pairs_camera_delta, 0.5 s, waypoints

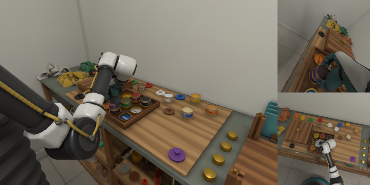R -117 45 746, 3 89 45, -59 -35 72, 43, tips 15 17 124, 24 76 126, 6 75 125, -10 42 56, -22 42 51. Base. Camera 456, -3 -89 -45

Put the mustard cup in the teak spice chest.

position x=+2 y=+8 z=+4 grip=-14 thumb thumb_x=+2 thumb_y=+20 thumb_z=-4 index index_x=-1 index_y=-10 index_z=-2 middle middle_x=+0 middle_y=-9 middle_z=-2 ring ring_x=+0 ring_y=+0 ring_z=+0 little little_x=+1 little_y=-1 little_z=+1 | base forward=+0 left=+0 turn_left=+0.0
